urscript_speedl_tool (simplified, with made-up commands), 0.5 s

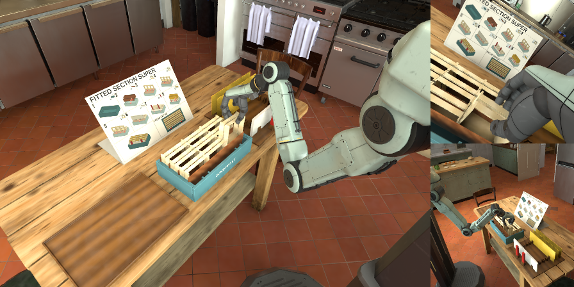R 87 681 864, -7 99 -8, -76 0 65, 28, tips 20 32 149, 31 79 150, 8 79 150, -13 51 69. Base. Camera 871, 2 69 72, 100 -2 0

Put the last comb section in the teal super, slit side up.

speedl(in_tool([0.009, 0.000, 0.032, 0.00, -0.14, 0.00]), a=5)
rq_move(226)
set_thumb([0.000, 0.000, 0.000])
set_index([0.000, 0.000, 0.000])
set_middle([0.000, 0.000, 0.000])
set_ring([0.000, 0.000, 0.000])
set_base([0.000, 0.000, 0.000])
